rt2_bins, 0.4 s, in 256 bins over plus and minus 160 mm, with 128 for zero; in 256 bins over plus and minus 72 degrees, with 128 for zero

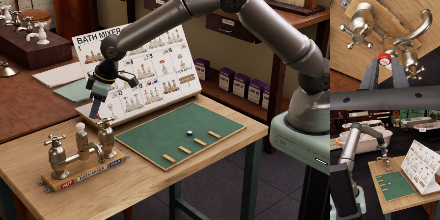R 580 -417 1028, 25 -23 -94, 68 74 0, 20. Base. Camera 1186 677 1680, -56 -69 -47, -77 64 -1

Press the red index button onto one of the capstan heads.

0 199 116 131 128 128 127 254 128 128 128
